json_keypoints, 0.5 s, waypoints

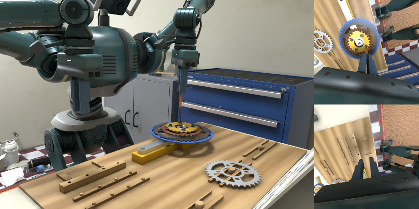R 354 -317 168, 0 0 -100, -100 1 0, 19. L 389 21 179, -1 0 -100, -83 56 1, 4. Base. Camera 875 -647 321, -64 73 -23, 75 67 4
{"right": {"points": [353.9, -317.6, 287.9, 373.7, -317.4, 167.9, 335.1, -317.1, 167.8]}, "left": {"points": [390.3, 21.0, 299.0, 379.5, 27.5, 179.0, 399.4, 14.0, 178.9]}, "base": [0.0, 0.0, 0.000]}

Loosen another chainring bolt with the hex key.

{"right": {"points": [353.9, -317.5, 287.8, 373.6, -317.3, 167.9, 335.0, -317.0, 167.7]}, "left": {"points": [401.3, 7.9, 300.8, 401.8, 17.8, 180.8, 399.6, -2.4, 180.8]}, "base": [-0.1, -0.1, 0.000]}
